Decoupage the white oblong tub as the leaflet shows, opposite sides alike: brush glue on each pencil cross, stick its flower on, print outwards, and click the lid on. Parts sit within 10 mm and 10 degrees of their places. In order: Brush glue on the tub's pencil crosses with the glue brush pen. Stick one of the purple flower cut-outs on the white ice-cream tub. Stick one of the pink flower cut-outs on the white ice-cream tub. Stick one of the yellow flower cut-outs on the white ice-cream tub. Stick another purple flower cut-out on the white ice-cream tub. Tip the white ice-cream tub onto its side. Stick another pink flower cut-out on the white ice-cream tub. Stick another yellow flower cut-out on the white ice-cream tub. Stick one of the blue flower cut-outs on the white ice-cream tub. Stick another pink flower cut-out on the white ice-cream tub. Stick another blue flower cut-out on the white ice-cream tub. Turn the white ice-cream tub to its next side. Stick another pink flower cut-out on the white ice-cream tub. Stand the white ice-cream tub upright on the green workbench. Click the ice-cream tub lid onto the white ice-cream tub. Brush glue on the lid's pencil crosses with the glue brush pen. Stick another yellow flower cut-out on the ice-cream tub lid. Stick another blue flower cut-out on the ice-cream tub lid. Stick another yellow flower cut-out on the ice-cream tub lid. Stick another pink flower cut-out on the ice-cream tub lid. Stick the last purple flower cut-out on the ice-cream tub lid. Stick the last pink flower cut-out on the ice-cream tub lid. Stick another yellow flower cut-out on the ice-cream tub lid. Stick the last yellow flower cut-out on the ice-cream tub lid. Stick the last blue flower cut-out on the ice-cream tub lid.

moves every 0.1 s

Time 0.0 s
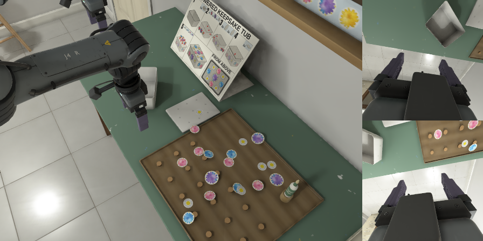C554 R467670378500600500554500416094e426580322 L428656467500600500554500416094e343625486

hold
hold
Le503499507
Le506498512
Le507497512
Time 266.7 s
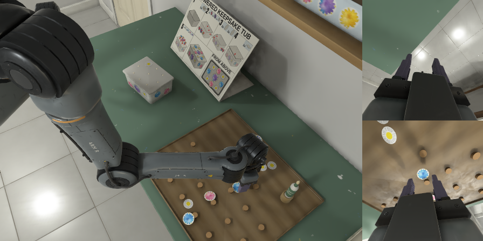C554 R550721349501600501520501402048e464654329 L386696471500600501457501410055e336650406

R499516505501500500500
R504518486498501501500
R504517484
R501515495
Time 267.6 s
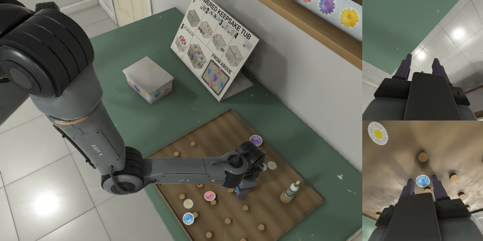C554 R550730347500600500519500402048e467653325 L386696471500600501457501410055e336650406

hold
hold
hold
hold
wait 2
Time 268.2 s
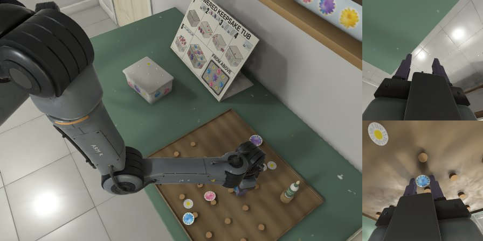C554 R550730347500600500519500402037e467653325 L386696471500600501457501410055e336650406

R499493500
R498483502500499500500
R490477511500498500500
R479477522500497500500
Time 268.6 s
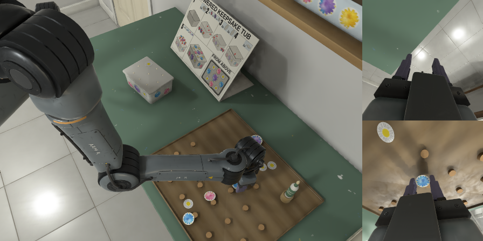C554 R549725348500600500520500402037e464654328 L386696471500600501457501410055e336650406

R467483533500495501500
R460489540500494501500
R458492542500494500500
R457493543500493500500
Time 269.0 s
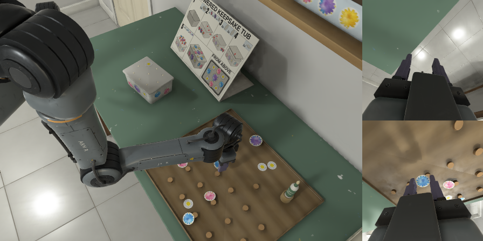C554 R532718365500600500529500404037e451654330 L386696471500600501457501410055e336650406

R458493543501493501500
R458492543501494501500
R459492544501494500500
R460492545501494500500
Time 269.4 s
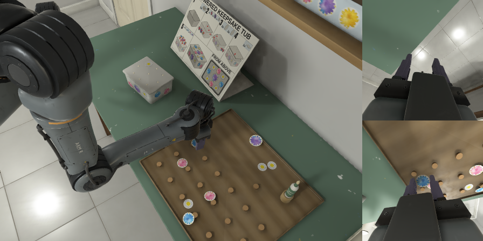C554 R513714385500600501538501408037e445654327 L386696471500600501457501410055e336650406

R462492546500493501500
R463492548500493501500
R465491548501494500500
R465491548501495500500e510500521
